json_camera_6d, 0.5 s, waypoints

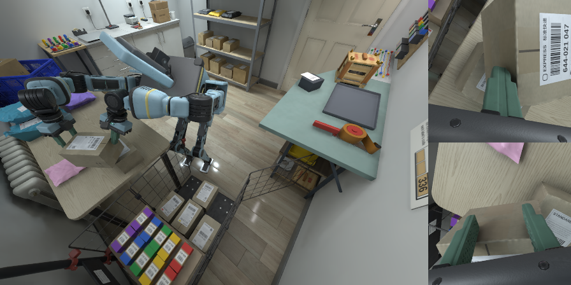R -647 -2 681, -6 75 66, 5 -66 75, 54. L -449 -6 680, -41 76 50, -89 -45 -4, 0. Base. Camera 1490, -2 -64 -77
{"right": {"position": [-0.647, -0.002, 0.681], "rotation": [-0.997, -0.080, 0.003, 0.055, -0.656, 0.753], "gripper": 0.054}, "left": {"position": [-0.449, -0.006, 0.680], "rotation": [-0.194, 0.464, -0.864, -0.891, -0.452, -0.043], "gripper": 0.000}, "base": [0.000, 0.000, 0.000]}

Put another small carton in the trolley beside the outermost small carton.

{"right": {"position": [-0.640, -0.003, 0.679], "rotation": [-0.997, -0.081, 0.010, 0.060, -0.651, 0.757], "gripper": 0.054}, "left": {"position": [-0.455, -0.011, 0.680], "rotation": [-0.201, 0.459, -0.866, -0.878, -0.475, -0.049], "gripper": 0.000}, "base": [0.001, -0.001, 0.030]}
